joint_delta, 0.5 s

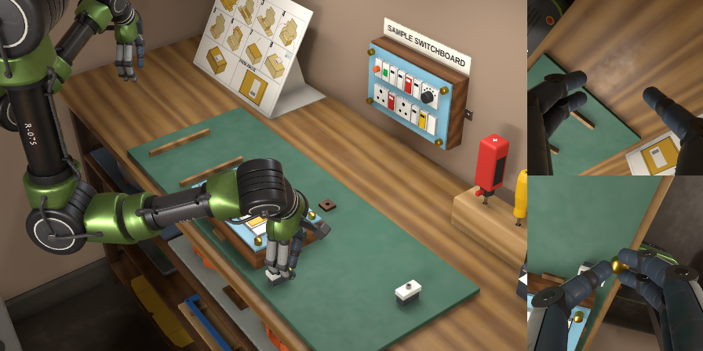R joints 40 -8 116 36 -90 119, 389 -398 111, 0 -1 -100, -90 -44 1, 4, tips 0 -11 145, 12 11 147, -12 10 146. L joints 19 -2 119 -15 -80 -159, 461 385 166, 0 0 -100, 73 69 0, 56, tips 0 37 146, 12 -36 146, -12 -36 147. Torso joints 739. Base. Camera -131 -1194 1006, 42 69 -59, 83 -55 -6

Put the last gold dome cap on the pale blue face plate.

R217410576427612656496t500511495i500490496m500493497 L500500499500500500501t500500500i500500500m500500500 B500500500
